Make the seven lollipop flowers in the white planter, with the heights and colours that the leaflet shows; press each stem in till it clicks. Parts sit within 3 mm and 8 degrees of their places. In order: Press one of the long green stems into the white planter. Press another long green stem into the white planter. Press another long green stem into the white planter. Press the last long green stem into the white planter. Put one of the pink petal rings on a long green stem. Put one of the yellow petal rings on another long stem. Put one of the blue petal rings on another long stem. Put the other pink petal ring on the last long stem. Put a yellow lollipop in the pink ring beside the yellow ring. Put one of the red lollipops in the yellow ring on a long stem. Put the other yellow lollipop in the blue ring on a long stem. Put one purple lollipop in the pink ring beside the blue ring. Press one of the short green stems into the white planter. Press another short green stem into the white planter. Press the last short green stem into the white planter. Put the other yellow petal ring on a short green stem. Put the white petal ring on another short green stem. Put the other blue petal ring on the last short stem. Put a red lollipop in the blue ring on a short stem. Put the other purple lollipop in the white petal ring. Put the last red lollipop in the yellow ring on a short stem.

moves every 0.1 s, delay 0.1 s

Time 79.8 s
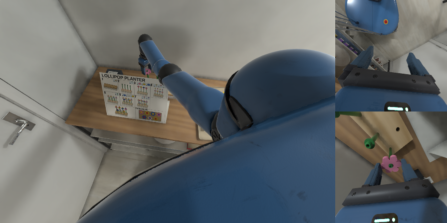C560 R464666427490599509437500423055e503599350 L441690224500600500418500443094e486624159

R500502500500500500512
hold
hold
hold
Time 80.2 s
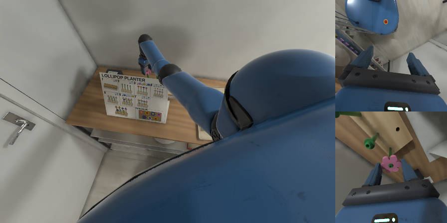C560 R464666427490599509437500423060e503599350 L441690224500600500418500443094e486624159

hold
hold
R500496500
R500490500
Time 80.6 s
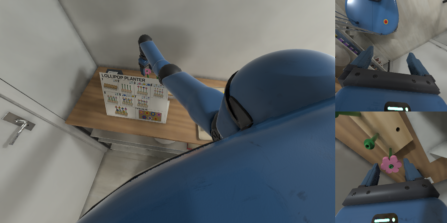C560 R464666427490599509437500423067e503599349 L441690224500600500418500443094e486624159

R505484499500501500500
R512480497500502500500
R525480494500505501500
R540484491501508501500
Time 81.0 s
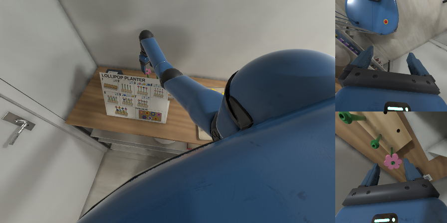C560 R470658426489599509434500425067e507607346 L441690224500600500418500443094e486624159

R552490489501510501500
R561495487501512502500
R566501485502514502500
R567506485502514501500
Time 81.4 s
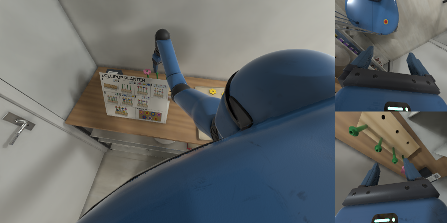C560 R495655420489598515422500438067e520623338 L441690224500600500418500443094e486624159

R567510486502513501500
R567514487502514501500
R567516488501514501500
R566517491502514501500
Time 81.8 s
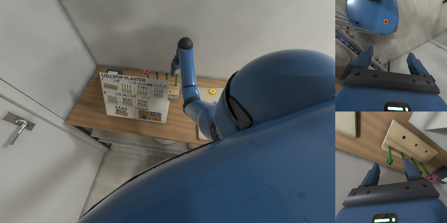C560 R524660414490598520411500455067e534633329 L441690224500600500418500443094e486624159

R566519494502515501500
R565521496502515501500
R565523497502515500500
R564526497503515500500
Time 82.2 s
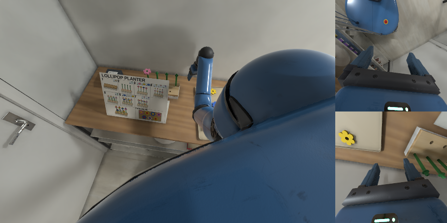C560 R553670412493597525403499476067e545637322 L441690224500600500418500443094e486624159

R562528497503514500500
R559530498502513499500
R554530498502512499500
R545530498502510499500
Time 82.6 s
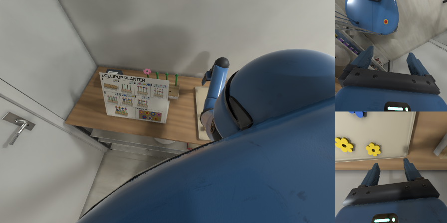C560 R579683411498596529400500496067e553638319 L441690224500600500418500443094e486624159

R533527498502507499500
R519523499501504500500
R509517500500502500500
R503511501500501499500
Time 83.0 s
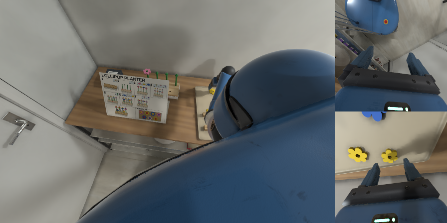C560 R589693410500595530400499504067e556637319 L441690224500600500418500443094e486624159

R501506500
R500503499
R500501500
hold
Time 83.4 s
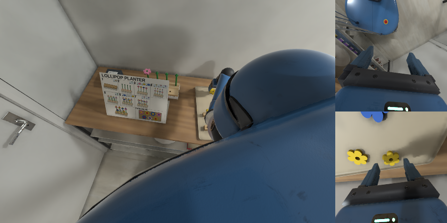C560 R589695410501595530400500504067e556637319 L441690224500600500418500443094e486624159

hold
hold
R500507501500500500495
R500514501
R499515501
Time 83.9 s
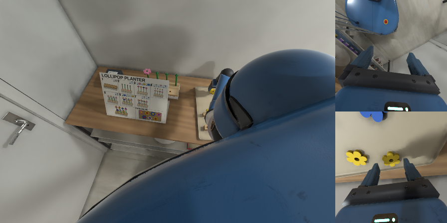C560 R589698410501595530400500504067e557637320 L441690224500600500418500443094e486624159

R499513500
R500509500
R500505500
hold
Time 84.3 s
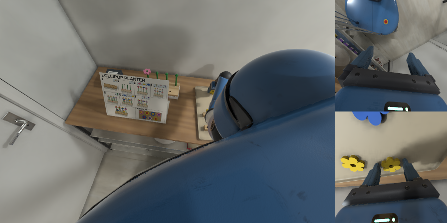C560 R589702411501595530400500504062e557637320 L441690224500600500418500443094e486624159

hold
R500500500
hold
R500500500500500500460
R500499500500500500460
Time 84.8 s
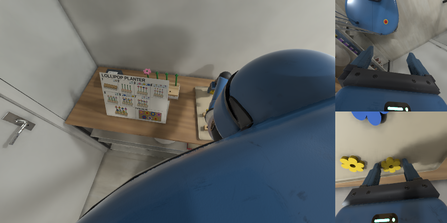C560 R589703411501595530400500504062e557637320 L441690224500600500418500443094e486624159

R500499500500500500460
hold
R500500500500500500460
R500500500500500500490
R500499499500500500490
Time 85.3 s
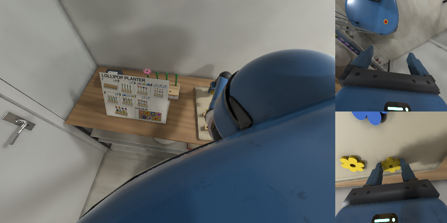C560 R589702411501595530400500504050e557637320 L441690224500600500418500443094e486624159

R500496499500500500490
R499491500
R494483501
R485476502500499500500
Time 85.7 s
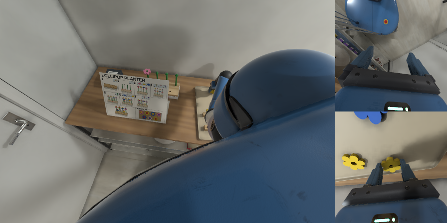C560 R588698411501595530400500504050e556637319 L441690224500600500418500443094e486624159

R472469503500497500500
R460464505500496500500
R450462507500495500500
R444462507499495501500
